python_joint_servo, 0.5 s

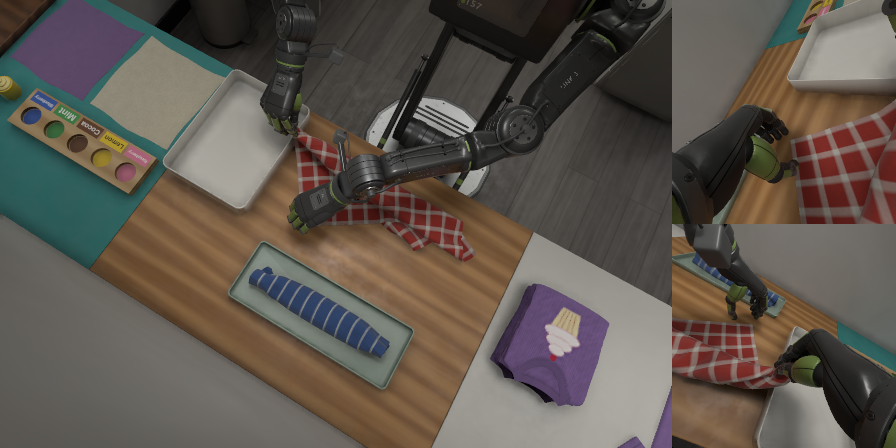R joints 91 74 -101 120 -125 47 -116, 482 -272 919, 7 21 -98, 100 0 7, 0, tips 15 51 123, 22 56 127, 4 52 127, -12 47 122, -28 49 110. L joints 75 -10 -77 39 68 -51 6, 616 -143 860, -3 -2 -100, -74 67 1, 43, tips 15 -18 124, 21 -76 125, 4 -76 125, -12 -76 122, -28 -79 109. Torso joints 393. Base. Camera 875 40 1820, -26 -12 -96, -50 86 3
right.servo_j([1.581, 1.290, -1.764, 2.087, -2.180, 0.815, -2.027])
right.gripper.move(0.000)
right.move_thumb(0.015, 0.051, 0.123)
right.move_index(0.022, 0.056, 0.127)
right.move_middle(0.004, 0.052, 0.127)
right.move_ring(-0.012, 0.047, 0.122)
right.move_little(-0.028, 0.049, 0.110)
left.servo_j([1.309, -0.170, -1.347, 0.673, 1.179, -0.890, 0.107])
left.gripper.move(0.043)
left.move_thumb(0.015, -0.018, 0.124)
left.move_index(0.021, -0.076, 0.125)
left.move_middle(0.004, -0.076, 0.125)
left.move_ring(-0.012, -0.076, 0.122)
left.move_little(-0.028, -0.079, 0.109)
torso.move(0.393)
base.move(0.000, 0.000, 0.000)

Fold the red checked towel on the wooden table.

right.servo_j([1.582, 1.290, -1.764, 2.086, -2.178, 0.817, -2.028])
right.move_thumb(0.022, 0.090, 0.097)
right.move_index(0.019, 0.027, 0.113)
right.move_middle(0.005, 0.035, 0.118)
right.move_ring(-0.012, 0.048, 0.122)
left.servo_j([1.300, -0.197, -1.405, 0.601, 1.239, -0.828, 0.070])
